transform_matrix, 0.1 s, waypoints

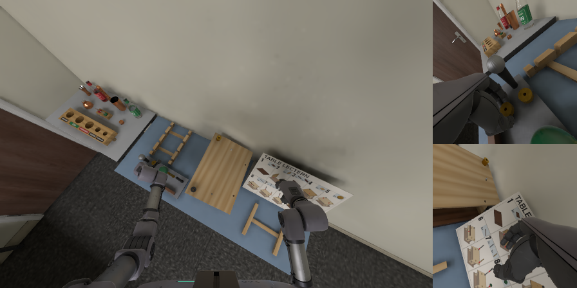R 272 -305 214, -6 -12 -99, 99 8 -7, 40, tips 15 19 124, 23 74 125, 5 74 125, -11 40 66, -27 38 59. L 424 423 34, 0 0 -100, -48 -88 0, 23, tips 15 -28 124, 22 -66 125, 5 -65 125, -11 -40 65, -27 -38 59. Base. Head 0 67. Camera 218 0 935, 39 0 -92, 0 -100 0
right matrix: -0.086 0.994 -0.063 0.272 0.990 0.078 -0.120 -0.305 -0.115 -0.073 -0.991 0.214; gripper: 0.040; thumb: 0.015 0.019 0.124; index: 0.023 0.074 0.125; middle: 0.005 0.074 0.125; ring: -0.011 0.040 0.066; little: -0.027 0.038 0.059
left matrix: 0.876 -0.483 0.003 0.424 -0.483 -0.876 -0.004 0.423 0.004 0.002 -1.000 0.034; gripper: 0.023; thumb: 0.015 -0.028 0.124; index: 0.022 -0.066 0.125; middle: 0.005 -0.065 0.125; ring: -0.011 -0.040 0.065; little: -0.027 -0.038 0.059
base: 0.000 0.000 0.000
head: 0.000 1.169

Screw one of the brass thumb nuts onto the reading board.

right matrix: -0.086 0.994 -0.072 0.272 0.990 0.077 -0.120 -0.305 -0.113 -0.082 -0.990 0.213
left matrix: 0.876 -0.483 -0.003 0.423 -0.483 -0.876 -0.003 0.422 -0.001 0.004 -1.000 0.034; gripper: 0.007; thumb: 0.019 -0.062 0.110; index: 0.021 -0.049 0.119; middle: 0.005 -0.049 0.118; ring: -0.011 -0.040 0.063; little: -0.027 -0.037 0.057
base: 0.000 0.000 0.001
head: 0.002 1.169
